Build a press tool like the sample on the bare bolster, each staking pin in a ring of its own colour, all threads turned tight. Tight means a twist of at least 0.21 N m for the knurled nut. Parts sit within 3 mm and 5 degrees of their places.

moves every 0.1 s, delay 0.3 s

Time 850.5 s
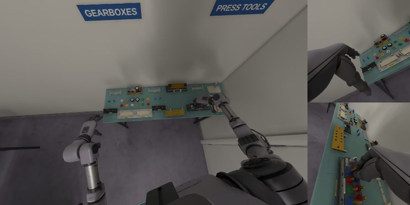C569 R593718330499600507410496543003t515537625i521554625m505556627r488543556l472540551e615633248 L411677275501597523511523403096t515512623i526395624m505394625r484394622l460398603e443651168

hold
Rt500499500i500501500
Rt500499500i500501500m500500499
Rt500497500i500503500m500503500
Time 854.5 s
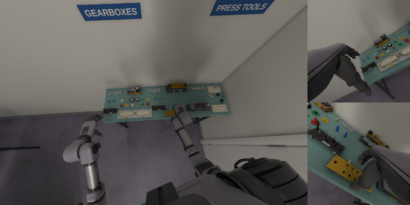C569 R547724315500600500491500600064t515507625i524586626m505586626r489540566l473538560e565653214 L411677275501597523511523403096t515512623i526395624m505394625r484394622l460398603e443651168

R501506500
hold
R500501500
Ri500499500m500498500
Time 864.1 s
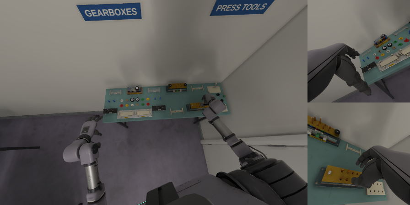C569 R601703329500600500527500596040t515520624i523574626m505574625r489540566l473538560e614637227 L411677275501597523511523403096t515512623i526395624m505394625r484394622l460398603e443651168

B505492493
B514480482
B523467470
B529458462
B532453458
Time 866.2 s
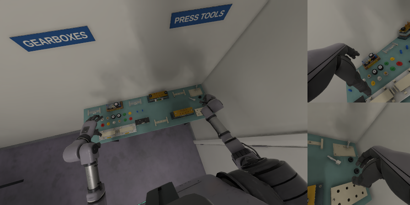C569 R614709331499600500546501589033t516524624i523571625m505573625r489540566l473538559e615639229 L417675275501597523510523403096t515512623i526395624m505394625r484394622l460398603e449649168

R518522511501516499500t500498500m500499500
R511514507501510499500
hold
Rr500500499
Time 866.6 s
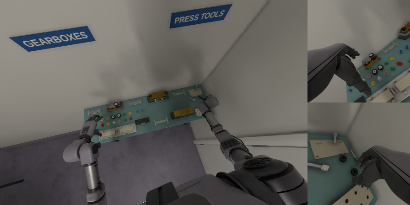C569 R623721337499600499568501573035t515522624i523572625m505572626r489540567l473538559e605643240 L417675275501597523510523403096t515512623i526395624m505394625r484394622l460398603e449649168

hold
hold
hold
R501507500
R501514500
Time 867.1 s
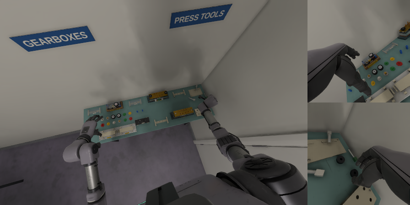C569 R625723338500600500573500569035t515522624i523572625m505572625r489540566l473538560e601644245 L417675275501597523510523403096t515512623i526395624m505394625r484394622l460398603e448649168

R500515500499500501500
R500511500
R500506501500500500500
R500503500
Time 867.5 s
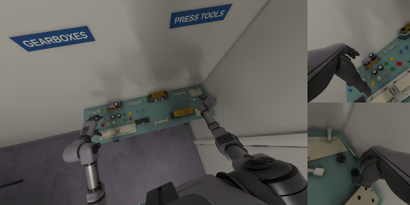C569 R625727338500600500573500569035t515522624i523572625m505572625r489540566l473538560e600644246 L417675275501597523510523403096t515512623i526395624m505394625r484394622l460398603e448649168

hold
Rt500501500i500499500m500499500
Rt500505500i500496500m500495500
Rt500508500i499492500m500492500
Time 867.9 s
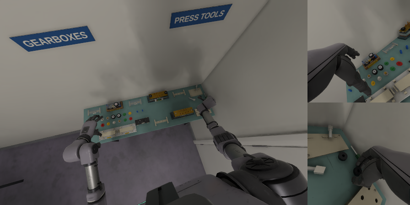C569 R625729338500600500573501569035t515522624i523572625m505572625r489540566l473538560e598644249 L417675275501597523510523403096t515512623i526395624m505394625r484394622l460398603e449649168

Rt500510500i499490500m500490500
Rt500504500i500496500m500495500
Rt500501500i500501500m500499500
Rt501509497i500498499m500497498r500500499l500500499
Rt502517495i499493498m500493497r500500497l500500497
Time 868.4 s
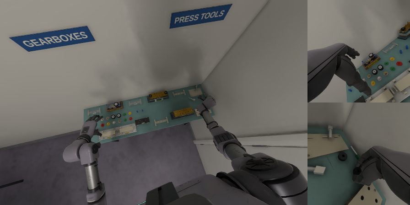C569 R625729338500600500573500569022t515527625i522564626m505565626r489540566l473538560e598644248 L417675275501597523510523403096t515512623i526395624m505394625r484394622l460398603e448649168

Rt501514496
Ri499492498m500492497r500500497l500500497
Rt501513496r500500497l500500498
Rt501514496m500491497l500500498
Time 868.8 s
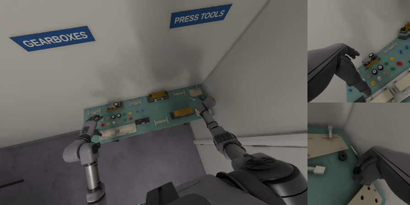C569 R625729338500600500573500569021t515529624i522565625m505565626r489540564l473538558e598644248 L417675275501597523510523403096t515512623i526395624m505394625r484394622l460398603e449649168

Rr500500497l500500498
R500498500t501515496l500500498
R499489499500499500500t501516496r500501497l500501498
R496479498500496500500t502516495m500491496l500501498
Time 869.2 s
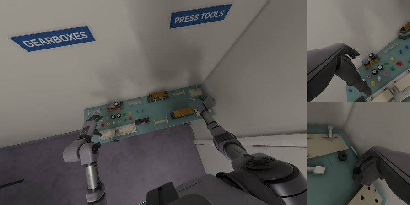C569 R625729338500600500573500569020t515529624i522564625m505564626r489540560l473538555e598644248 L417675275501597523510523403096t515512623i526395624m505394625r484394622l460398603e448649168

R489478493500490500500t502517495i499492498l500501498
R481484488500485500500t502518495m500490496r500501499
R476488484500481500500t502519494i499490497l500501499
R475488485500481500500r500501499
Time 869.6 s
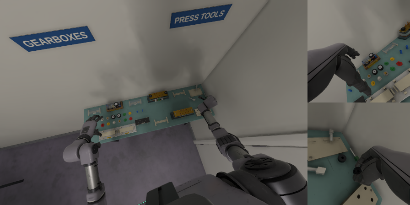C569 R624724337500600500570500571020t515529624i522564625m505564625r488541557l473539552e601644245 L418675275501597523510523403096t515512623i526395624m505394625r484394622l460398603e448649168

R475488486500481500500r500501499l500501499
R476488486500481501500
R476489485500480501500
R476488485500480501500
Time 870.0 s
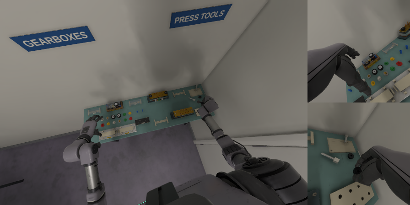C569 R615718331500600500550500587020t515529624i522564625m505564625r488542556l472540551e606643234 L417675275501597523510523403096t515512623i526395624m505394625r484394622l460398603e448649168

R475489486500481500500
R475488486500481500500
R476488486499481501500
R476488485499481501500
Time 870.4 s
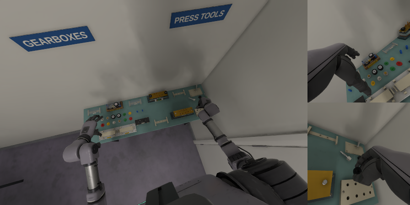C569 R605714325500600500524500597020t515529624i522564625m505564625r488543556l472540550e610642225 L417675275501597523510523403096t515512623i526395624m505394625r484394622l460398603e448649168

R476488486500481501500
R476490486500481500500
R481495489500485500500
R486500492500489501500
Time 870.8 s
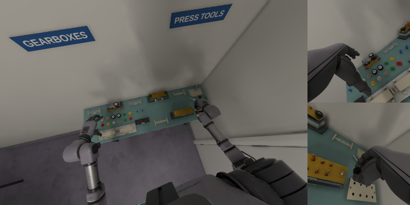C569 R594709319500600500497500600020t515529624i522564625m505564625r488543556l472540550e613640219 L417675275501597523510523403096t515512623i526395624m505394625r484394622l460398603e448649168

R492501495500494501500
hold
R500500500
hold
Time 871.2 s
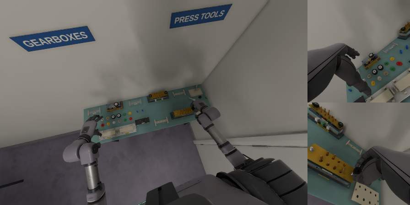C569 R587707315500600500478500597020t515529624i522564625m505564625r488543556l472540550e614639216 L417675275501597523510523403096t515512623i526395624m505394625r484394622l460398603e449649168

R500501501
R500504501499500501500
R500508501
R500510500499500500500
R499509500
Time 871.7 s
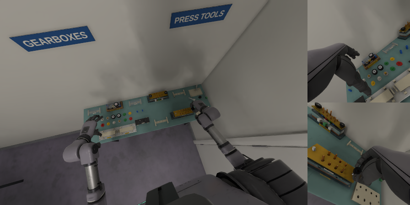C569 R587707315500600500477500597020t515529624i522564625m505564625r488543556l472540550e614639215 L417675275501597523510523403096t515512623i526395624m505394625r484394622l460398603e448649168

R500506500
hold
hold
hold
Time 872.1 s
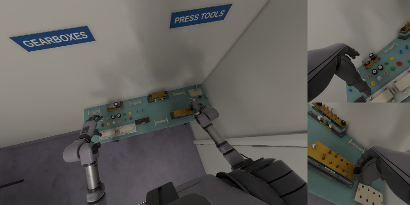C569 R587711315499600499477501597020t515529624i522564625m505564625r488543556l472540550e612640216 L417675275501597523510523403096t515512623i526395624m505394625r484394622l460398603e449649168

hold
R500500500t501515496i500493498m500492497
R500501500501504500500t500505499i500498499m500497499
R500502500500523499500t500499500i500501500m500501500
R500502500500543499500t500501500i500501500m500501500
R499501501500554499500t500501500i500499500m500499500
R500501501500556499500m500499500
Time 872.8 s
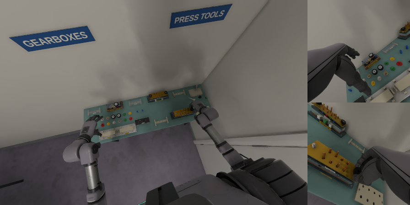C569 R587711315499600499479500598021t515528625i522564625m505564625r488543556l472540550e611641216 L417675275501597523510523403096t515512623i526395624m505394625r484394622l460398603e448649168

R501500501500557499500
R500500501500558499500t501503499m500498499
R500500501500558499500i500498500
R500500501499557499500
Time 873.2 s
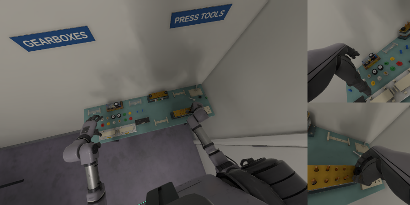C569 R587712315499600499544501590024t514527625i522565625m505566626r488543556l472540550e593648215 L417675275501597523510523403096t515512623i526395624m505394625r484394622l460398603e449649168

R500500501499557499500
R500500501499557499500t502504499
R501500500499557499500i500498499
R501499499498553500500t501501499i500500499m500500499
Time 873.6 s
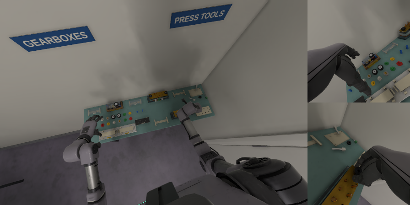C569 R587712316499600500595501531023t514527624i522565626m505565625r488543556l472540550e577652227 L417675275501597523510523403096t515512623i526395624m505394625r484394622l460398603e449649168

R500498499498534500500t501498500i500504500m500503500
R499497499499511500500t500497500i500505500m500503500
R499499499499480500500t500497500m500503500
R500500499500455500500t499498500r500499502l500499502
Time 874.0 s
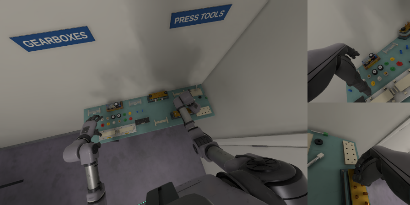C569 R587712316499600501589501455023t516528624i522565625m505566625r488543556l472540550e572650247 L417675275501597523510523403096t515512623i526395624m505394625r484394622l460398603e449649167

R499501499500443500500m500501500r500499505l501498505
R499500499500439500500r500499506l501498506
R500500500501439500500r500499506l500499505
R500500499501440500500r500499505l500500504
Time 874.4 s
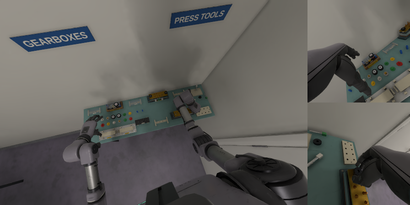C569 R587711316499600500595501470030t516525624i522569625m505570625r488542556l472540551e572651243 L417675275501597523510523403096t515512623i526395624m505394625r484394622l460398603e448649167

R500500499501440500500
R500499499501439501500r500499502
R500499499501439501500
R501499499501440501500r500500501
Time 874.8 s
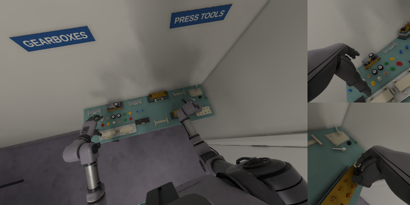C569 R587712316500600499586501550031t515524624i523570625m505570625r489541564l473538558e580652223 L417675275501597523510523403096t515512623i526395624m505394625r484394622l460398603e448649168

R500499500501441501500
R501498500501443501500
R501498500501445501500
R501499500500446501500
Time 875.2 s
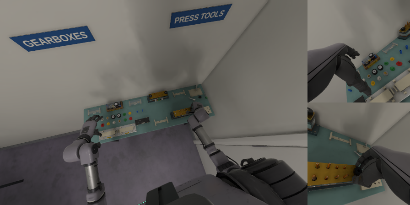C569 R587712315500600498519501598031t515524624i523570625m505570625r489540566l473538559e599646214 L417675275502597523510523403096t515512623i526395624m505394625r484394622l460398603e448649168

R501499501500447501500
R501499501500447502500
R501498501500444502500t500502501i500497500m500497500
R500498501500443502500t500504501i500495500m500495500
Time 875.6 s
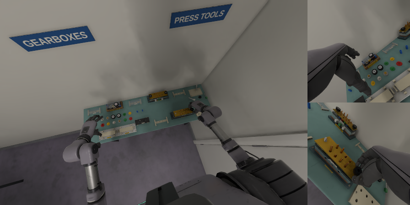C569 R587712315501600499446501584031t515524624i523570625m505570625r489540566l473538559e618637221 L418675275501597523510523403096t515512623i526395624m505394625r484394622l460398603e448649168

R499498501500451502500t500504500m500495500
R499498501500473501500t500502499i500499499m500499499
R500499500499501500500t500507498i500498499m500498499r500500498l500500499
R500500500499531500500t501515495i500495498m500495497r500500497l500500497
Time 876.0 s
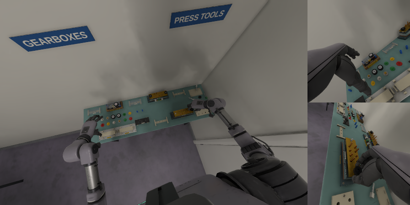C569 R588712315501600500403501523027t515526625i522568625m505568626r489540566l473538559e622633238 L417675275501597523510523403096t515512623i526395624m505394625r484394622l460398603e449649168

R500501499499550500500t501516496i500494499m500494498r500500497
R499501499500555500500t502515495i499492498m500494497r500500497l500500498
R498500500501554500500t503515496r500500497l500500498
R498499500501552500500t503516495i499490497m500492497r500500497l500500498
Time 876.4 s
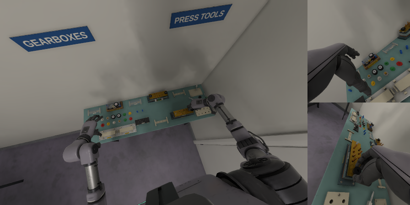C569 R587712315500600499402500518022t515529624i522566625m505565624r489540564l473538558e621633240 L417675275501597523510523403096t515512623i526395624m505394625r484394622l460398603e448649168

R498499500501553500500m500492498r500500497l500500498
R498500501501554499500t503517495r500501497l500501498
R498500501501555499500
R498500501501558499500
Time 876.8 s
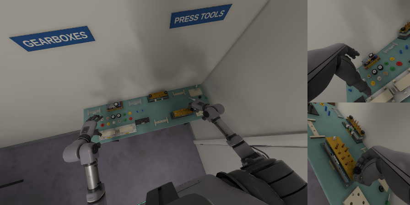C569 R587712315500600498441501581020t515530624i522566625m505564624r489540561l473538555e620635223 L417675275501597523510523403096t515512623i526395624m505394625r484394622l460398603e448649168

R499500502500559499500i499491498r500501498l500501498
R499500502500560499500
R499500502500560498500
R499500502500560498500
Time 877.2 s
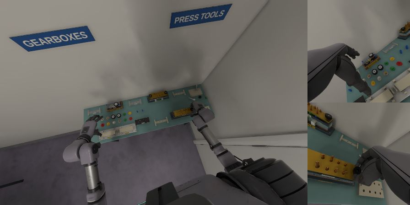C569 R587712315499600499514501599020t515530624i522565624m505564624r488541558l473539553e602645214 L417675275501597523510523403096t515512623i526395624m505394625r484394622l460398603e449649168

R500499502500559499500t503515495i499493498m500495498r500501500l500501500
R500499502499560499500t503514496i499494498
R500500502499560499500
R500499502499560499500
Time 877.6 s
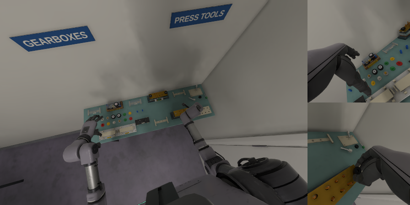C569 R579714315499600500582501558020t514529624i522565625m505564624r488542556l472540551e575653221 L409677274501597523511523403096t515512623i526395624m505394625r484394622l460398603e441651167

R501499502499559499500t503513497i500495499m500496498
R501499502499540499500t501505499i500498500m500498500
Rt500499500i500499500m500499500
R501500501499486500500i500500499m500499500
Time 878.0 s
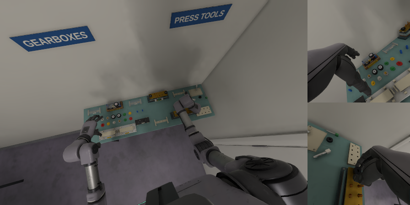C569 R587712315499600501597501477020t514529624i522565625m505564624r488543556l472541551e572651241 L417675275501597523510523403096t515512623i526395624m505394625r484394622l460398603e449649168

R500500501499459501500t501499500i500501500m500500499
R499500500500444501500i500502500m500501499
R499500499501441500500t500498500i500503500m500502499
R499500499501441500500i500502500
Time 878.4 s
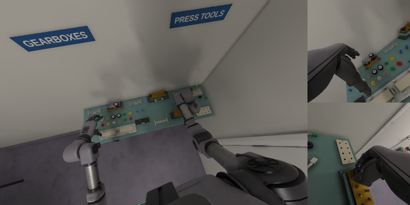C569 R587711316500600500587500451023t514527624i522565625m505565625r488543556l472541551e572649248 L417675275501597523510523403096t515512623i526395624m505394625r484394622l460398603e449649168

R499500499501440500500i500501500m500501500
R500500499501442500500t500499500m500501501r500499503l500499502
R500500499501441501500m500501501r500499505l501498505
R500500499501440501500i500501500r500499505l501498506
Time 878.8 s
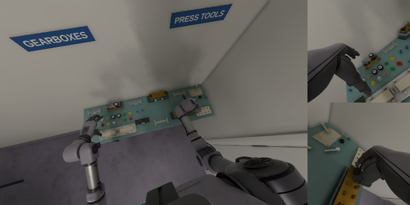C569 R587712316499600499596501529027t514526624i522568625m505568624r488543556l472541551e577652229 L417675275501597523510523403096t515512623i526395624m505394625r484394622l460398603e448649168

R501500499501440501500t501499500m500501500r500499505l500498505
R501500499500443501500r500499505l500499503
R500499500500442502500r500499504
R501499500500445502500l500500501
